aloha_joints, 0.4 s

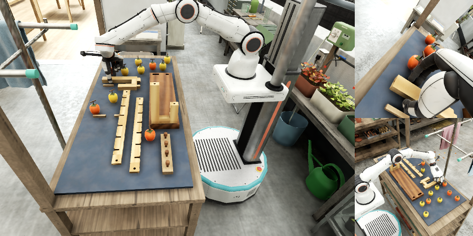R joints 3 62 57 -63 78 86, 787 -167 837, 0 0 -100, -3 -100 0, 47, tips 22 33 176, 34 101 177, 9 101 177, -14 57 94, -30 55 84. Torso joints 541. Base. Camera 585 988 1484, -14 -75 -64, -99 14 6
[0.045, 1.077, 1.003, -1.108, 1.370, 1.503, 0.34, 0.022, 0.033, 0.176, 0.034, 0.101, 0.177, 0.009, 0.101, 0.177, -0.014, 0.057, 0.094, -0.030, 0.055, 0.084, 0.541, 0.000, 0.000, 0.000]

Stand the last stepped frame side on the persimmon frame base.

[0.045, 1.084, 1.005, -1.107, 1.360, 1.514, 0.34, 0.021, 0.034, 0.176, 0.034, 0.099, 0.178, 0.009, 0.099, 0.178, -0.014, 0.057, 0.094, -0.029, 0.055, 0.084, 0.541, 0.000, 0.000, 0.000]
